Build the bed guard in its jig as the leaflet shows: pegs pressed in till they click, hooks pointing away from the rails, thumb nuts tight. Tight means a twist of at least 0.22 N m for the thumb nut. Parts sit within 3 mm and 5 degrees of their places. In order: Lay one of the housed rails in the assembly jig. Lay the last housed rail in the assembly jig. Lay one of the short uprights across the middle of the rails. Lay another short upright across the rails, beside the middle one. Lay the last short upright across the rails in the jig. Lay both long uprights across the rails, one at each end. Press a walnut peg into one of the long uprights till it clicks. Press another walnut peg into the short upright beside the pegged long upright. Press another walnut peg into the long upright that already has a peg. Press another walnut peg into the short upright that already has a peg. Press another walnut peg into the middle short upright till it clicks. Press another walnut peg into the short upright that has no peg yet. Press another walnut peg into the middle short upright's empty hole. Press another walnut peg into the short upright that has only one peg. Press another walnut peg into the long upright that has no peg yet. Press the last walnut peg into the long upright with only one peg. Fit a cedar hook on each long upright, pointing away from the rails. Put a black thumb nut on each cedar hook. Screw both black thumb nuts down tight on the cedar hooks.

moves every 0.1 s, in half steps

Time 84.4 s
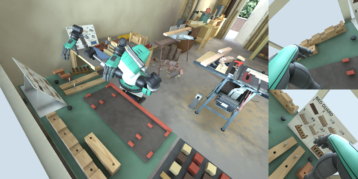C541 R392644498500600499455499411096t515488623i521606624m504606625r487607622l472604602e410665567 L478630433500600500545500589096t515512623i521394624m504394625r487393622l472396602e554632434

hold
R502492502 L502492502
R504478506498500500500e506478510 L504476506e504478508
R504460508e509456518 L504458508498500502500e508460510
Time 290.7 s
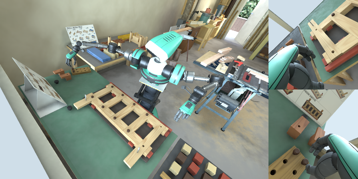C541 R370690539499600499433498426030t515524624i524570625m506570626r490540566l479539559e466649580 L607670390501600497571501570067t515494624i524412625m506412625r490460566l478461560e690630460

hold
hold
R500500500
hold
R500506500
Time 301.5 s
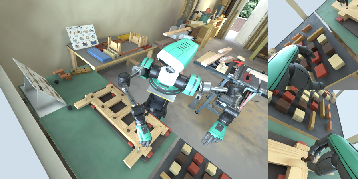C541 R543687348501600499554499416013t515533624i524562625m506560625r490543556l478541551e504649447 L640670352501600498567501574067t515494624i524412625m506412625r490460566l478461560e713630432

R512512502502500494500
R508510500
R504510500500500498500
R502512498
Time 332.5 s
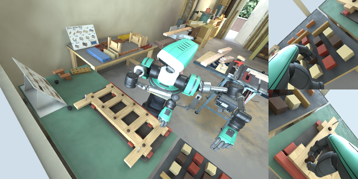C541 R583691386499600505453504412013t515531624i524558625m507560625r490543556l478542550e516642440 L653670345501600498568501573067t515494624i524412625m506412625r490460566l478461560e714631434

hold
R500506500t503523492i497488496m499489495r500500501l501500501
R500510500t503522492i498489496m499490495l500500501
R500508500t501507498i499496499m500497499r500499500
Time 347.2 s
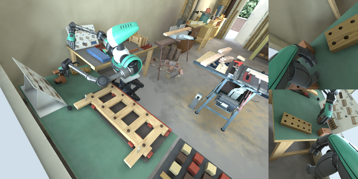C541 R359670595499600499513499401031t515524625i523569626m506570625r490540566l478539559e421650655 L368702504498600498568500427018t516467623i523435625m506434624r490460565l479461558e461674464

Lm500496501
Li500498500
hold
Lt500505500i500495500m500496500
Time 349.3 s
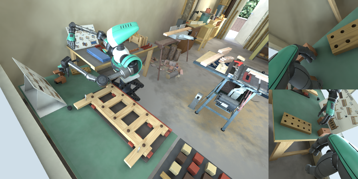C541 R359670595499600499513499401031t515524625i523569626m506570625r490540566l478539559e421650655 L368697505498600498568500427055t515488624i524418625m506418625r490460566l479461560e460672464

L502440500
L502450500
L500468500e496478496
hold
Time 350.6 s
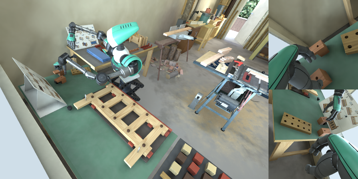C541 R359670595499600499513499401031t515524625i523569626m506570625r490540566l478539559e421650655 L364686496499600499580500440055t515488624i524418625m506418625r490460566l479461560e459666462

L478498457500472500500
L483500469500480502500
L491500484500488502500
hold
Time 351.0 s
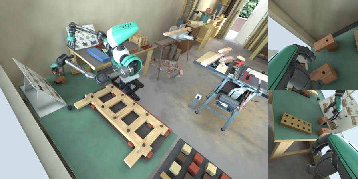C541 R359670595499600499513499401031t515524625i523569626m506570625r490540566l478539559e421650655 L361686491498600499587501451055t515488624i524418625m506418625r490460566l479461560e459665461

L500498498
hold
hold
L502514500
L504530500500502500500
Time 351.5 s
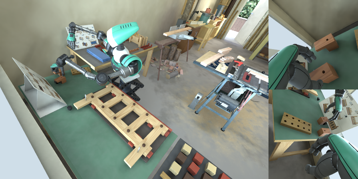C541 R359670595499600499513499401031t515524625i523569626m506570625r490540566l478539559e421650655 L361688491498600499587501451055t515488624i524418625m506418625r490460566l479461560e460665461

L504544500500504500500
L502546498
L502546498
L500540498t500496500i500503500m500503500
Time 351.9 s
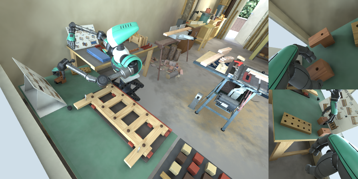C541 R359670595499600499513499401031t515524625i523569626m506570625r490540566l478539559e421650655 L362697490498600499586501450055t515488624i524418625m506418625r490460566l479461560e461670461

L500530500t500490500i500508500m500509500
L500520500t500498500i500501500m500502500
L502510500t501489499i499505500m500505499r500500499l500500499
L502504500t502475494i499512498m500511497r500500497l500500497
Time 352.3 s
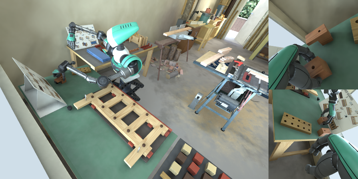C541 R359670595499600499513499401031t515524625i523569626m506570625r490540566l478539559e421650655 L362701490498600499586501450042t515480624i524423626m506424625r490460565l479461559e462672461

L500500500t504461487i498520496m499519494l501500497
Lt503463486i498520495m499519493r500500497
Lt503462485i498522494m499520493r500500497l501499497
hold
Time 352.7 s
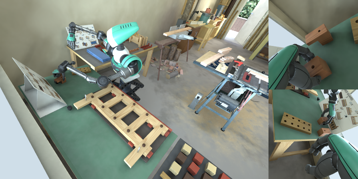C541 R359670595499600499513499401031t515524625i523569626m506570625r490540566l478539559e421650655 L362701490498600499586501450038t516477624i523425625m506425625r490460562l479461556e462673461

R500500498 Lt503464487i499520495m500519494r500500497
R499502484500496500500 L502490500t503467489i498519496m500518495r500500497l500500498
R495506466500490500500t500498500i500502500m500502500 L502478500t503470490i498517496m500516495l500500498
R491514436500482500500t500493500i500508500m500508500 L504458496t502473492i498515497m499514496r500499498l500500498
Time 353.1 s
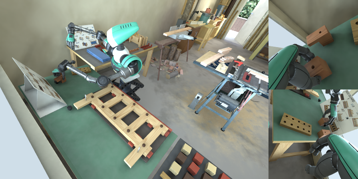C541 R358671592499600499516499401032t515523625i523570626m507570625r490540566l478539559e419649654 L362700490498600499586501450038t515478624i523425625m506425625r491460559l479460553e462672461

R486520411500476500500t500489500i500512500m500512500 L508444488t502476493i499513497m499513496l500499498
R484522395500472500500 L525440473t501478494i499512498m500512497r499499499
R483522389500470500500 L542448456t501479495m500511497r499499499e526482457
R485524387500468502500 L557458436500502498500t501478494l500499499
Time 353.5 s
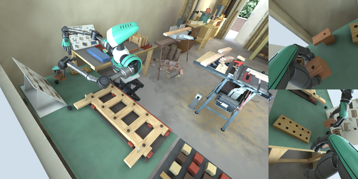C541 R355676569500600499537499407054t515513625i523581626m507582625r490540566l478539559e406647643 L368688484498600499586501450039t515479624i523425625m506425625r490459557l479459551e464668456

R485524385500468502500 L567464425t502476494m500512497r500499499
R485524387500470500500 L573470421
R483524387498470500500e442494400 L575470421500502500500t502473492i499514497m500514496r500498499
R483524387498470502500e448494392 L573472421t502472492
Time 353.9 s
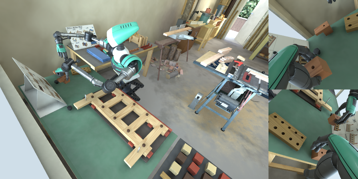C541 R352680548501600499555499416054t515513625i523582626m507582625r490540566l478539559e393647624 L381682470498600499586501449039t515478624i523425625m507425625r490458556l478458551e476669444

R483522387498470502500e457496382 L573470421
R484522391500470502500e467500377 L575472421500502498500
R484520399500472502500 L573470419
R489516423500478502500 L573472419500502498500
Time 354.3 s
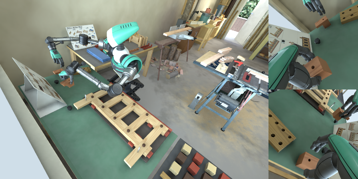C541 R348686524501600499573499431054t515512625i523582626m507582625r490540566l478539559e386646598 L398675452498600498585501448038t515478624i524425625m507425625r490457556l478458550e489668436

R492510450498486502500 L573470421t503473492m499514496
R497502476 L575470423500502498500
R500500494500498502500 L575470423
R500498500 L573470421
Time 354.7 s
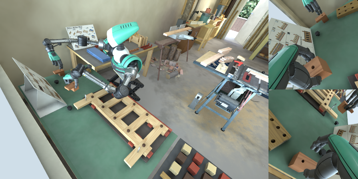C541 R347686519500600499576499435054t515512625i523582626m507582625r490540566l478539559e386647589 L413669436498600498585501447038t515478624i524425625m506425625r490457556l478458550e500667431

L573470421
L569472423500502498500e547478486
L565474431
L550478446
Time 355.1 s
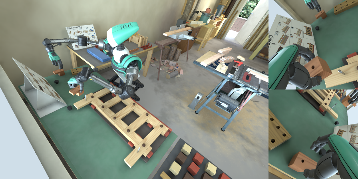C541 R347686519500600499576499435054t515512625i523582626m507582625r490540566l478539559e386647589 L427664421498600499584501446038t515478624i524425625m506425625r490457556l478458550e510663428

L533484465
L515492483
hold
hold
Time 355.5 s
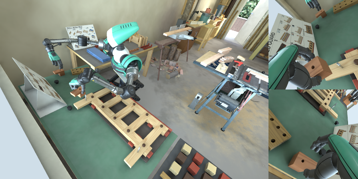C541 R347686519500600499576499435054t515512625i523582626m507582625r490540566l478539559e386647589 L430663418499600499584500446038t515478624i524425625m506425625r490457556l478458550e512662428

hold
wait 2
R500498502
R500498504
hold
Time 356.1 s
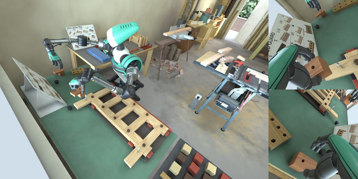C541 R347686519500600499576499435054t515512625i523582626m507582625r490540566l478539559e386647589 L430663418499600498584500446038t515478624i524425625m506425625r490457556l478458550e512662428

hold
hold
R500514498
R500530498
R502542500
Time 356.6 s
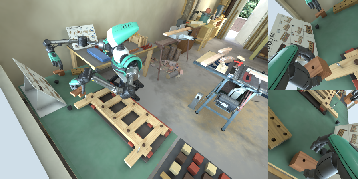C541 R347689519500600499576499435054t515512625i523582626m507582625r490540566l478539559e385648589 L430663418499600498584500446038t515478624i524425625m506425625r490457556l478458550e512662428

R502544502
R502544500
R500540500t500504500i500497500m500497500
R500530500t500507500i500492500m500492500
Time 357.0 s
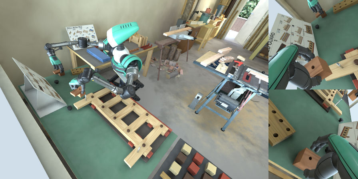C541 R347698519500600499576499435053t515513625i523581626m507582625r490540566l478539559e385652590 L430663418499600498584500446038t515478624i524425625m506425625r490457556l478458550e512662428

R500522500i500489500m500489500e500502500
Rt500505500i500494500m500495500
R500502500t500499500i500499500
Rt501515497i500493498m500494498r500500499l501500499
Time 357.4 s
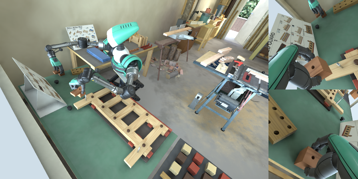C541 R347701519499600499576500435042t515517625i523574626m507574625r490540566l478539559e385652590 L430663418499600498584500446038t515478624i524425625m506425625r490457556l478458550e512662428

Rt503531491i499485496m499487495r500500497l501500497
Rt504540485i498480494m499482493
Rt504537487m499483494r500500497
R502498500t503535488i498480495m499482494r500500497l501501498
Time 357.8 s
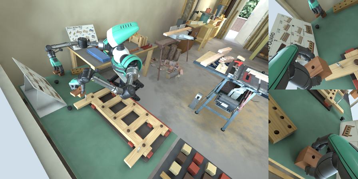C541 R347701519500600499576499434038t515520624i524573625m506573625r490540563l479539557e385652590 L430663418499600498584500446038t515478624i524425625m506425625r490457556l478458550e512662428

R502490500t503533489i498481495m499483495l501501498
R504480496t503529491i498483496m500485496r500500497l501501498
R517462487t502525493i499486497m500488497l500500498
R533448475t502522495i499487498m500489497r500501497l500500498
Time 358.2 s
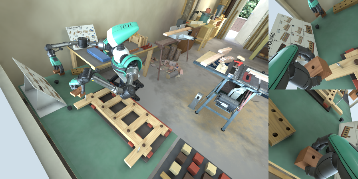C541 R348699518500600499576499435038t515520624i523573625m506573625r490540560l479540554e385651590 L430663418499600498584500446038t515478624i524425625m506425625r490457556l478458550e512662428

R554440462t502520496i499489498m499490497l500500498
R566440453500502500500t501518496m499491497r500501498l500501498
R572440447t501516497i499491498m500493498r499501498e500474498
R574442445500502498500e502472492
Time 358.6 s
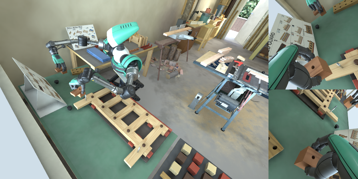C541 R359687510499600499575500434039t515519624i524573626m506573625r490541557l479541552e385647591 L430663418499600498584500446038t515478624i524425625m506425625r490457556l478458550e512662428

R576442445t502520496i499489498m500491498r500501499l500501499e503472484
R576442445t502523494m499490497r500501499e505474482
R572444447498502500500t502524494i499488497
R566448451t502523495
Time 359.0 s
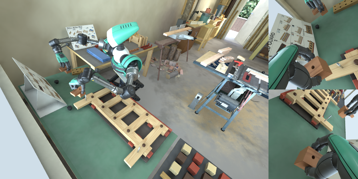C541 R376674498500600499574499433039t515519624i524573626m506573625r490543556l478542551e386641587 L430663418499600498584500446038t515478624i524425625m506425625r490457556l478458550e512662428

R552458462500502500500
R535474475t502523494
R516488489t502524494
R506494496
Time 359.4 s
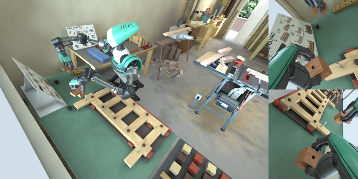C541 R384668492500600499574500433038t515519624i524572625m506573625r490543556l478542551e387639583 L430663418499600498584500446038t515478624i524425625m506425625r490457556l478458550e512662428

R500498500m500489496
hold
hold
B500505500
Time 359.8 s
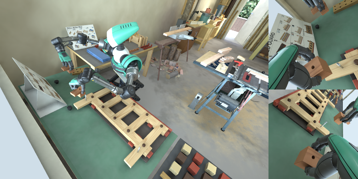C541 R384668492500600499574499433038t515519624i524572625m507573625r490543556l478542551e387639583 L430663418499600498584500446038t515478624i524425625m506425625r490457556l478458550e512662428

B499513499
B498523499
Rt503525494i498487497 B497532499
B496540499
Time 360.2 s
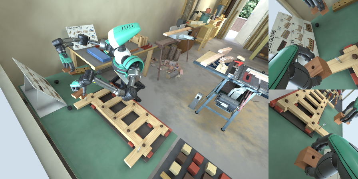C541 R389668486500600499574499432038t515519624i524572625m507573625r490543556l478542550e392639577 L434662412499600498584500446038t515478624i524425625m506425625r490457556l478458550e517662421

B495547498
B495553498
B495558498
Rt502526493 B495560498
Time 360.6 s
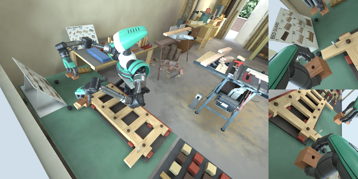C541 R400668472500600499573499432038t515519624i523572625m507573625r490543556l478542550e406639561 L445662398499600498584500446038t515478624i524425625m506425625r490457556l478458550e529662405

B495562498
B494562498
B494560498
B495556498
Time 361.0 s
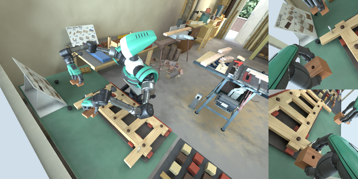C541 R417668450500600499573500432038t515519624i523572625m507573625r490543556l478542550e421639542 L462663376499600499584500445038t515478624i524425625m506425625r490457556l478458550e544662385

B496550499
B496544499
Rt502525494 B497536499
B497528499
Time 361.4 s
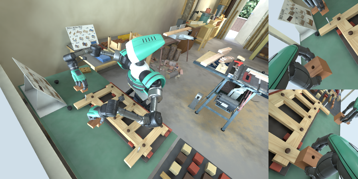C541 R429668436500600499573500431038t515519624i523572625m507573625r490543556l478542550e433639528 L473663362499600499583500445038t515478624i524425625m506425625r490457556l478458550e555662370

B498518500
Rt501524494m500490497
hold
hold
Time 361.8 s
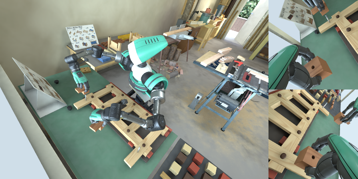C541 R432668432499600499573500431038t515519624i523572625m507573625r490543556l478542550e436639524 L476663358499600499583501445038t515478624i524425625m506425625r490457556l478458550e558662367

R502500496
R509500484500498500500
R511504482t502523494i499488497m499490497
R507506486
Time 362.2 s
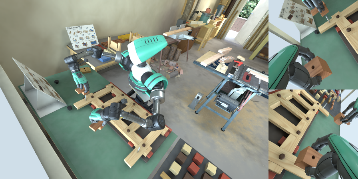C541 R432668431500600499573499432038t514519624i523572625m507573625r490543556l478542550e436639522 L476663358499600498583500445038t515478624i524425625m506425625r490457556l478458550e558662367

hold
Rt503524494
Rt503525494i499487497m500489497
R502500500
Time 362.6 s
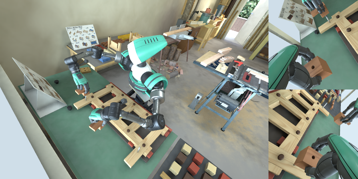C541 R433669430500600499573499432038t515519624i524572625m507573625r490543556l478542550e436639521 L476663359499600498583500445038t515478624i524425625m506425625r490457556l478458550e558662367

hold
Ri498487497
hold
R502500500
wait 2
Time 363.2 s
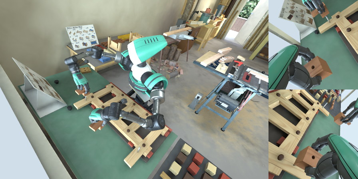C541 R433669430500600499573499432038t515519624i524572625m507573625r490543556l478542550e436639521 L476663359499600498583500445038t515478624i524425625m506425625r490457556l478458550e558662367

R500498500
hold
R500502502
R500508506498502502500
R500514506498502504500
R500516504
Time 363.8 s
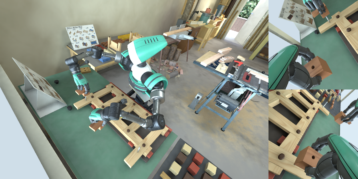C541 R433670430499600498573499431038t515519624i524572625m507573625r490543556l478542550e436640523 L476663358499600499583500445038t515478624i524425625m506425625r490457556l478458550e558662367

R500514502
R500512500
R500508500
hold
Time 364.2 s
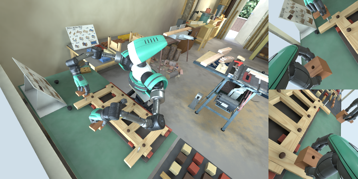C541 R432674430498600498573500431038t515519624i524572625m507573625r490543556l478542550e435641523 L476663358499600499583500445038t515478624i524425625m506425625r490457556l478458550e558662367

hold
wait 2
R500514500
R500528500
R502544502e498514508
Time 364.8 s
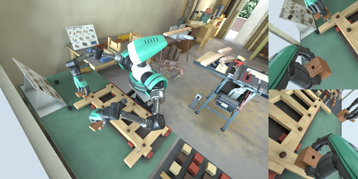C541 R432677430498600498573500431038t515519624i524572625m507573625r490543556l478542550e435643524 L476663359499600498583500445038t515478624i524425625m506425625r490457556l478458550e558662367

R502550502e498516510
R500548502e498518506
R500538500e500516506
R500526500
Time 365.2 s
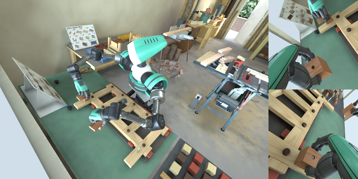C541 R432686430498600498573500431038t515519624i524572625m507573625r490543556l478542550e435646525 L476663358499600499583500445038t515478624i524425625m506425625r490457556l478458550e558662367

R502516500
hold
R500502500498502500500
hold
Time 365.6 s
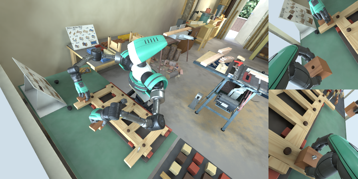C541 R432688430498600498573500431038t515519624i524572625m507573625r490543556l478542550e435647525 L476663359499600498583500445038t515478624i524425625m506425625r490457556l478458550e558662367

hold
Rt502519496i499491498m499492497 L516500495
R500498500t501506499i500497499m500497499 L535502485500502500500
Rt500499500i500501500m500501500 L563504475500506500500
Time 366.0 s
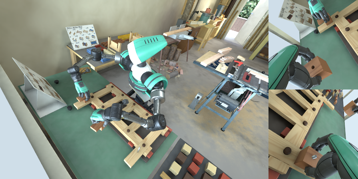C541 R432689430498600497572499431039t515519624i524573625m507573625r490543556l478542550e435647525 L479663357499600498583500444038t515478624i524425625m506425625r490457556l478458550e561662367

Rt500499500i500501500 L585506468500508500500
Rt500499500i500502500m500502500 L602506462500508500500
R502496500t500498500i500502500m500502500 L608506458500508500500
R500488500t500495500i500505500m500506500r500499502l500499501 L610508459500508500500
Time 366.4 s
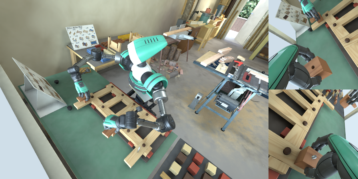C541 R432688430498600497572499431044t515516624i524575625m507575625r490543556l478542550e435647525 L498664350498600498580500440038t515478624i524425625m506425625r490457556l478458550e576661367

R500476502t500492500i500509500m500509500r500497503l501497503 L610508459500510498500
R498456506t500494500r500498506l500499504 L612508459500510498500
R494442512500504500500t500497500r500499504l500499503 L610508459502510500500e585450524
R481440531500512500500i500501500m499501500r500500503l500500505 L604508460502508500500
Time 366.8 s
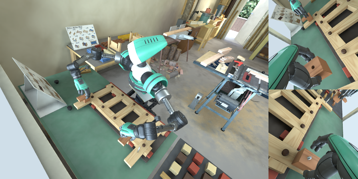C541 R432680431498600497571499430059t515509624i524584625m507584625r490540561l478540554e435644526 L520666342498600498575500434038t515478624i524425625m506425625r490457556l478458550e594654371

R468452555502518500500r500500502e502478554 L593510466500506498500
R453468576502524498500r500500502l501500504e503484572 L569512477500506498500
R444482588500530498500r500500502e506496586 L543510486
R440492594500532498500r500500502e510504589 L520508493
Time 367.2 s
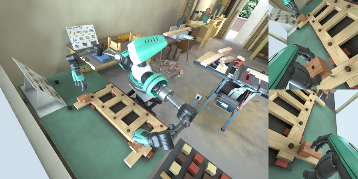C541 R423673445498600498559499419060t515509624i524584625m506584625r490540564l479539559e435641540 L535668336498600499573501431038t515478624i524425625m506425625r490457556l478458550e604643376

R440492596500532498500r500500502e516504587
R440490596500532500500r500500502e521502581 Li499513498
R442492596502532500500e523504573
R442492594502532498500e525506567
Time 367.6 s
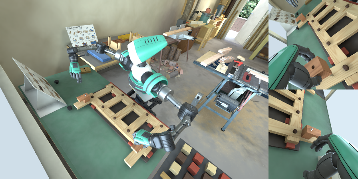C541 R411672465498600498539499408059t515509624i524584625m506584625r490540566l479539559e439642557 L536669336499600499573500431038t515478624i524425626m506425625r490457556l478458550e605643376

R442492594500532498500e527504563
R442494590500532500500
R446490584502530500500
R461494564502522498500 Lt503474493i499512498
